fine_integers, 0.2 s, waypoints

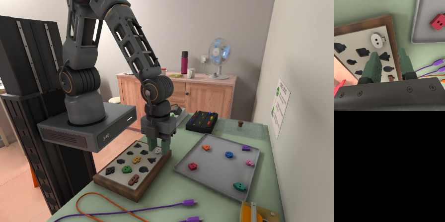R 415 -82 71, 0 -2 -100, 99 -13 0, 35. Base. Camera 586 -482 377, -31 87 -39, 94 33 -2
41483,-8187,7104,23541,20623,-249,3493,0,0,0

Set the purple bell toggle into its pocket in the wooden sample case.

46372,-5239,7084,23488,20522,-367,3811,15,0,4
